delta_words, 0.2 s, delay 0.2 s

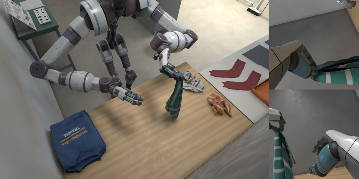R 26 891 534, 92 36 -15, 12 -62 -78, 45, tips 22 25 153, 30 90 154, 6 91 154. L 238 705 559, 75 29 -59, 52 29 80, 0, tips 19 -49 154, 26 -65 155, 6 -61 154. Base. Camera 1971, 0 83 56, 100 0 0

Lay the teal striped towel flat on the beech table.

R right 2 down 7 away 3 tipaway 1 cw 2 tipright 1 open 1t500500500i500501500 L right 2 up 2 near 6 tipaway 2 cw 1 tipright 6t505468487i503520491m501509495 B500500500
